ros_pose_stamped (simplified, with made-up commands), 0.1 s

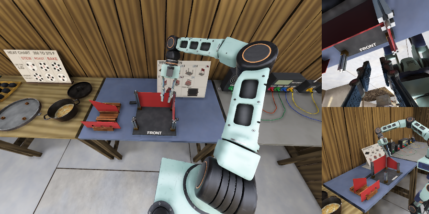R 422 202 219, -55 4 -83, -1 -100 -4, 26. Head 11 54. Camera -9 149 728, 58 11 -81, 19 -98 0
pose: {position: {x: 0.4224, y: 0.2018, z: 0.2187}, orientation: {x: -0.957, y: 0.001, z: 0.289, w: 0.019}}
gripper: {position: 0.0260}
head: {pan: 0.192, tilt: 0.944}

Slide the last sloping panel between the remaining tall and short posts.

pose: {position: {x: 0.4159, y: 0.2506, z: 0.2176}, orientation: {x: -0.948, y: 0.072, z: 0.306, w: 0.057}}
